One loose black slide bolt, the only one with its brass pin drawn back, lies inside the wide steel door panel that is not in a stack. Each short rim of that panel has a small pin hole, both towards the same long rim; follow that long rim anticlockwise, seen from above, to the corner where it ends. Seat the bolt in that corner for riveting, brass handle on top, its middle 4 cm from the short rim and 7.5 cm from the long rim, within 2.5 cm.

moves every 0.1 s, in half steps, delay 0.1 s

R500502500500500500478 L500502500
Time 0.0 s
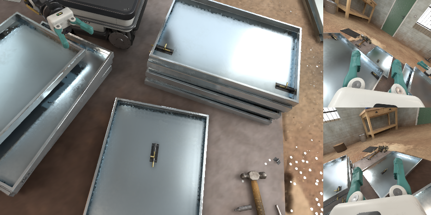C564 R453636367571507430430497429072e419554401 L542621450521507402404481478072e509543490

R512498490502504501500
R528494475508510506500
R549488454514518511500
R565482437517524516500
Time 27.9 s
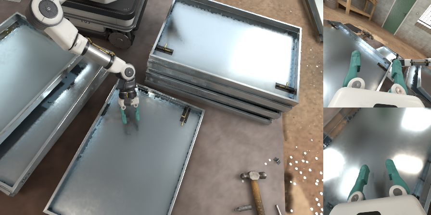C564 R489718335511568428405486472038e425631385 L542649450521507402404481478072e494577488

R425504487503544510500
R425504487504544507500
R426502488504544507500
R426502488506544507500
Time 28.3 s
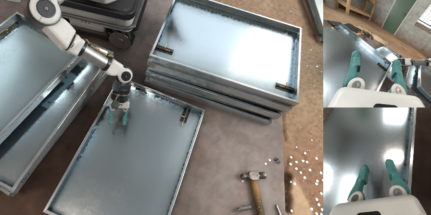C564 R474718332487570429402481499038e424631386 L542649450521507402404481478072e494577488

R428502488507542508500
R428502488507542508500
R426510488506538507500
R421524488505530503500
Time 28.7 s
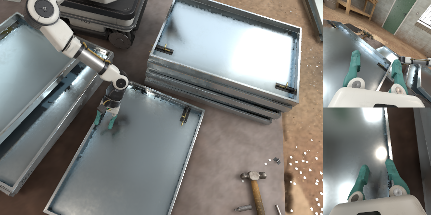C564 R461718330466571439406476525038e423632386 L542649450521507402404481478072e494577488

R432538489502520501500
R452550493
R477548499
R492532500
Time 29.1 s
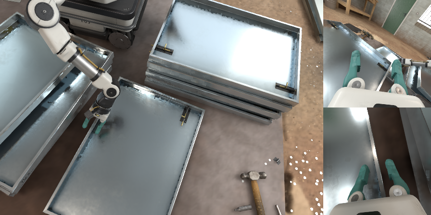C564 R449726328458572444410475535038e422636388 L542649450521507402404481478072e494577488

R498516501
hold
hold
hold
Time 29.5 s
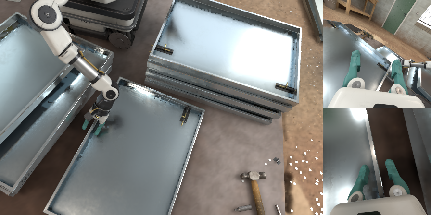C564 R449729328458572444410475535038e423638388 L542649450521507402404481478072e494577488

R500500500500500500462
hold
hold
hold
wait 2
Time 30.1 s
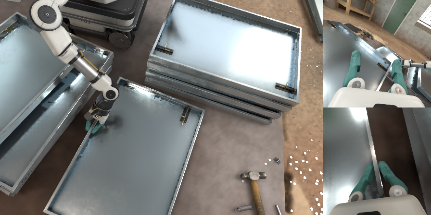C564 R448729328458572445410474535006e422638388 L542649450521507402404481478072e494577488

hold
hold
R507496488500498500500
R513496473500494500500
R520496455499490498500
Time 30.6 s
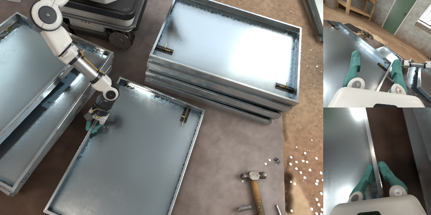C564 R448729328458572445410474535005e423638388 L542649450521507402404481478072e494577489

R525496445498488499500
R527496436498488499500
R530496433498486499500
R530496431499486498500
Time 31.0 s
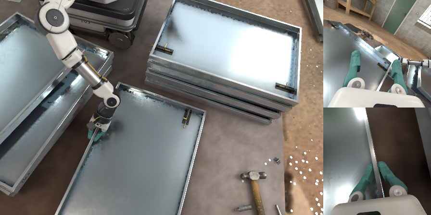C564 R452729320460572443408473530005e429640386 L542649450521507402404481478072e494577489

R530496431498486499500
R528496433498486499500
R528496438498486501500
R522496448498488501500
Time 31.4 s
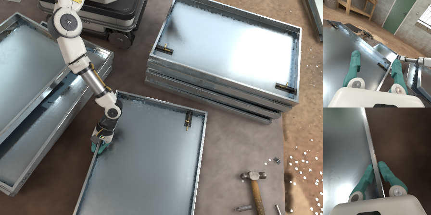C564 R457729305466572440406474522004e438643385 L542649450521507402404481478072e494577489

R519498459498490501500
R513498473
R509498483
R505496490498496501500
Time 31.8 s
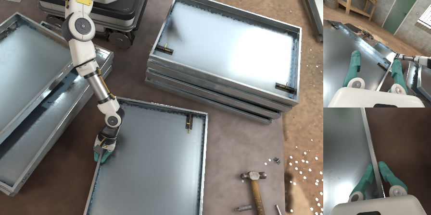C564 R461730298469572438405474517004e447646386 L542649450521507402404481478072e494577488

hold
hold
R502498499500498500500
hold
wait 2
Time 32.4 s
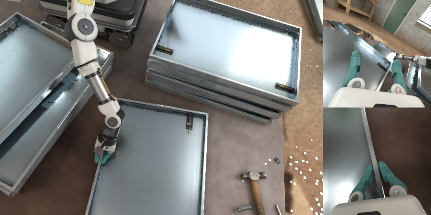C564 R461730296470572437405475516004e448647386 L542649450521507402404481478072e494577488

R502496499500498500538
hold
hold
hold
hold
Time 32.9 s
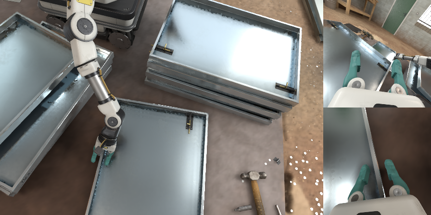C564 R462729296471572437405475516044e448646386 L542649450521507402404481478072e494577488

hold
R501490502
R503472503
R504446507
R506426515e442442486
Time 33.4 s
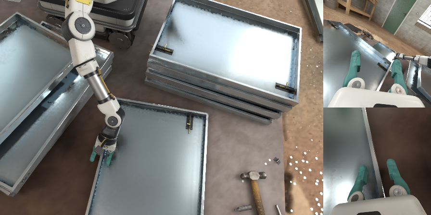C564 R462727297471572437405475515044e446644385 L542649450521507402404481478072e494577488

R507412523e435436490
R507408531
R508416535
R506428534
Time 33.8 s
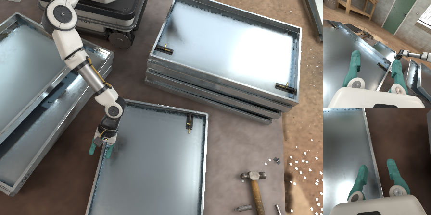C564 R463712301471572437404475515044e434633383 L542649450521507402404481478072e494577488

R505448526
R502470514
R502488506
hold
